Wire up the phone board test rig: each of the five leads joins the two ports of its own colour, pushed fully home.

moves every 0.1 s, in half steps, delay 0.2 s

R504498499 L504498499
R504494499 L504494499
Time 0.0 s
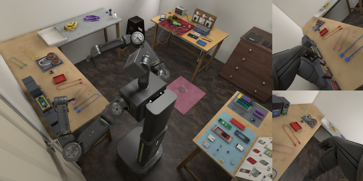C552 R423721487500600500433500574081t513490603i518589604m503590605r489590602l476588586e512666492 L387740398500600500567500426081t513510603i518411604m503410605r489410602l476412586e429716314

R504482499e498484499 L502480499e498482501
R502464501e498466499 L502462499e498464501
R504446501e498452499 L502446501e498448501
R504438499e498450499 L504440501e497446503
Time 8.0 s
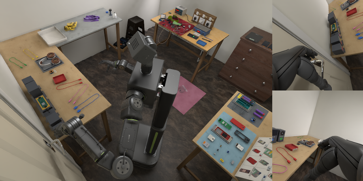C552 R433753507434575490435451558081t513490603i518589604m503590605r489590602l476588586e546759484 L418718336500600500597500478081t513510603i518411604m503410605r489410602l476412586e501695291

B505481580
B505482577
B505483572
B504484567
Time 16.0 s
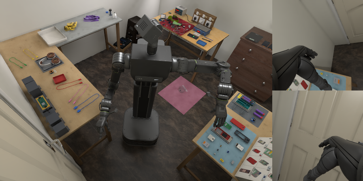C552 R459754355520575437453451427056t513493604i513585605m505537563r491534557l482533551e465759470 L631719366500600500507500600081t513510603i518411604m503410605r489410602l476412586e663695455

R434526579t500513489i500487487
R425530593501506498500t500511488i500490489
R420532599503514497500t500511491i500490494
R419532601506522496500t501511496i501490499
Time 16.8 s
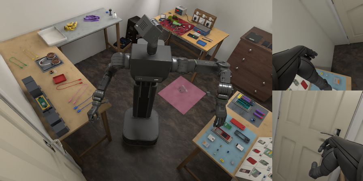C552 R433764387512577438438457434017t514518591i514559592m505537563r491534556l482533550e461744501 L631718367500600500507500600081t513510603i518411604m503410605r489410602l476412586e663695455

R418532603511540489500t500501500
R418532605509544488500
R418532603510544487500t500502500
R418534603510546487500t500503498i501495498m500500499r500500499
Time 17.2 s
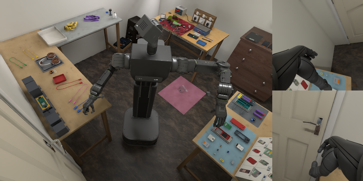C552 R419769406503580440421465449016t514519591i514558592m505537563r491534556l482533550e469740509 L631718367500600500507500600081t513510603i518411604m503410605r489410602l476412586e663695455

R418536603508548484500t500502500i499500500m499500500
R418536603507552483500t500501500i499501500m499500500
R418536603506552481500m500500501
R419538601506554481500i500501500
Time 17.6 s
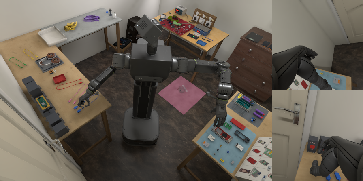C552 R406774422495582444408474469013t514521591i514557591m505537562r491534555l482533550e477739511 L631718367500600500507500600081t513510603i518411604m503410605r489410602l476412586e663695455

R420542599504556480500
R420544598502558479500
R426548595500558478500e500532461
R434550586499556480500
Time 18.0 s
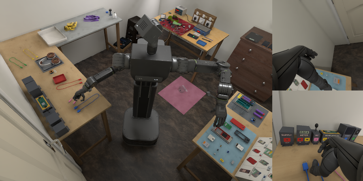C552 R391781440488584448401486501013t514521591i514558591m505537563r491534555l482533550e480743507 L631718367500600500507500600081t513510603i518411604m503410605r489410602l476412586e663695455

R443552572498550482500
R457552554497542486500
R471550536498530488500
R484540519500518494500
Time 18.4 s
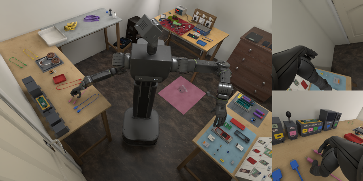C552 R379791455481585451406498533013t514521591i514558591m505537563r491534555l482533550e478748501 L631718367500600500507500600081t513510603i518411604m503410605r489410602l476412586e663695456

R493524508
hold
hold
hold
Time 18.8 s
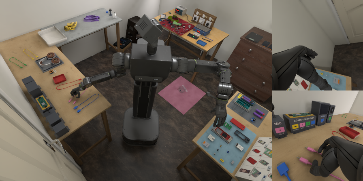C552 R378795457480586452407500538013t514521591i514558591m505537563r491534555l482533550e477750497 L631718367500600500507500600081t513510603i518411604m503410605r489410602l476412586e663695456

R500502500
hold
R500502500
R501502498
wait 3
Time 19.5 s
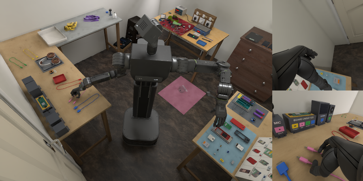C552 R378795456480586453408500538013t514521591i514558591m505537563r491534555l482533550e478750497 L631718367500600500507500600081t513510603i518411604m503410605r489410602l476412586e663695455

R495508485500502500500
R491516473
R491526464500504500500
R492532465500504500500
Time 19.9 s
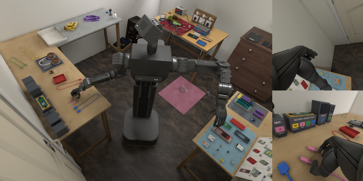C552 R377797453480586453408500539013t514521591i514558591m505537563r491534555l482533550e477752494 L631718367500600500507500600081t513510603i518411604m503410605r489410602l476412586e663695455

R493536474
R496536483
R497532492
R500524496
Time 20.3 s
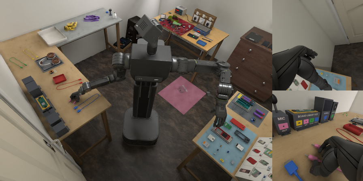C552 R376803449479586453409500540013t514521591i514558591m505537563r491534555l482533550e476755488 L631718367500600500507500600081t513510603i518411604m503410605r489410602l476412586e663695455

R500514500
R500508500
hold
Rt499499501
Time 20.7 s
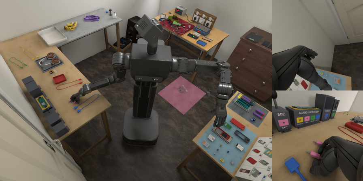C552 R376805449479586453409500540013t515522590i514558591m505537563r491534555l482533550e476755487 L631718367500600500507500600081t513510603i518411604m503410605r489410602l476412586e663695456

hold
Rt500502501i500498501
Rt500504501i500496501
Ri500495500
Ri500495500
Rt499502500i500495500
